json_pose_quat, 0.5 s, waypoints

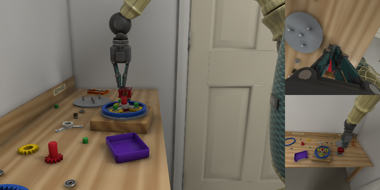R 694 -304 93, 2 -5 -100, -97 -23 -1, 6. Camera 392 642 295, 21 -94 -25, -98 -22 0
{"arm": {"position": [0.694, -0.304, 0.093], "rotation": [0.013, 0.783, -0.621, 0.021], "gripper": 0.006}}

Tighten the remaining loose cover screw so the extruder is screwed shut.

{"arm": {"position": [0.679, -0.299, 0.092], "rotation": [0.026, 0.343, -0.939, 0.009], "gripper": 0.000}}
